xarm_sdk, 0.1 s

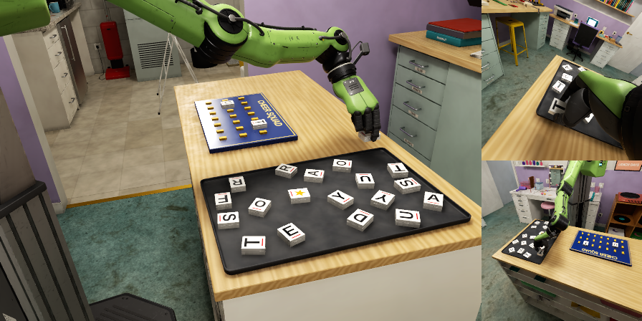R 387 -689 944, 15 -19 -97, -81 -59 -1, 15, tips 15 26 124, 15 67 125, 7 44 66, -10 42 57. Base. Camera -484 -785 1344, 78 39 -48, 41 -91 -7
arm.set_servo_cartesian([387.1, -688.7, 944.5, -179.3, -14.2, -54.2])
arm.set_gripper_position(130)
arm.move_thumb(15.0, 25.8, 124.1)
arm.move_index(15.1, 67.1, 125.0)
arm.move_middle(6.7, 43.6, 65.5)
arm.move_ring(-10.3, 41.7, 57.3)
base.move(0.0, 0.0, 0.0)

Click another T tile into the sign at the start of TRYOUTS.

arm.set_servo_cartesian([389.5, -661.4, 944.2, -178.2, -13.8, -63.0])
arm.set_gripper_position(1)
arm.move_thumb(16.3, 43.1, 119.3)
arm.move_index(17.1, 51.0, 120.5)
arm.move_middle(6.7, 44.6, 63.5)
arm.move_ring(-10.3, 42.7, 56.3)
base.move(-0.1, 0.0, 0.0)
